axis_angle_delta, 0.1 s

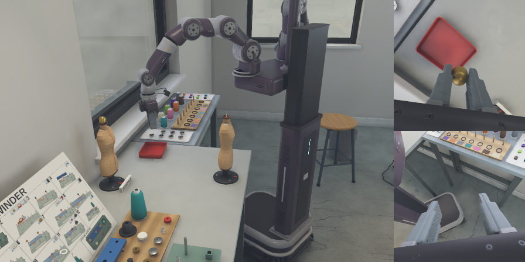R 234 -373 343, 20 73 -65, 96 -28 -2, 60. L 250 619 157, -1 -5 -100, -92 40 -1, 25. Base. Camera -901 1478 756, 65 -64 -41, -71 -70 -3

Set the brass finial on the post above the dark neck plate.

right position: 0.0 0.0 0.0
left position: -5.8 -0.4 3.2; rotation: -0.06 0.07 1.00 13.1; gripper: 0.1
base: 0.0 0.0 0.0
